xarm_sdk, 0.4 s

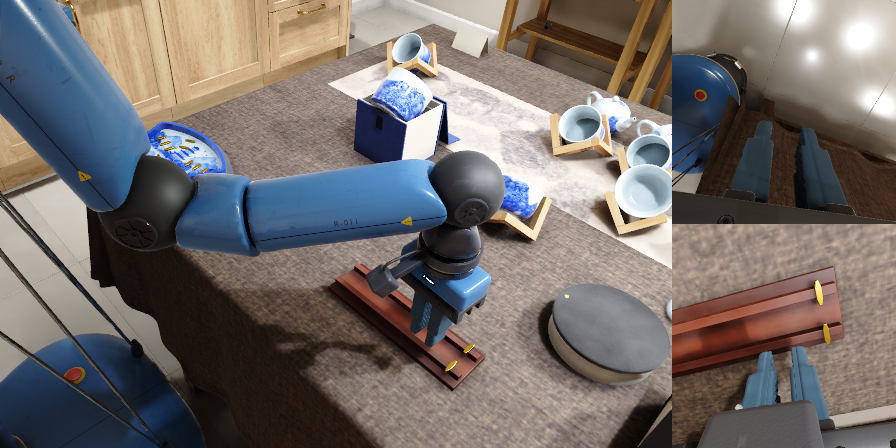R 409 -532 840, 0 1 -100, -6 -100 -1, 15. L 331 399 858, 0 0 -100, 98 21 0, 22. Base. Camera 22 -744 1383, 53 53 -66, 73 -68 4
right.set_servo_cartesian([409.2, -532.3, 840.3, -179.7, 0.2, -3.2])
right.set_gripper_position(136)
left.set_servo_cartesian([331.3, 399.3, 857.6, 179.9, 0.1, 102.3])
left.set_gripper_position(201)
base.move(0.0, 0.0, 0.0)

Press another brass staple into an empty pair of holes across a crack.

right.set_servo_cartesian([414.5, -574.1, 830.4, -180.2, 0.3, 0.8])
left.set_servo_cartesian([331.1, 399.3, 857.6, 179.9, 0.1, 102.3])
base.move(-0.1, 0.0, 0.0)
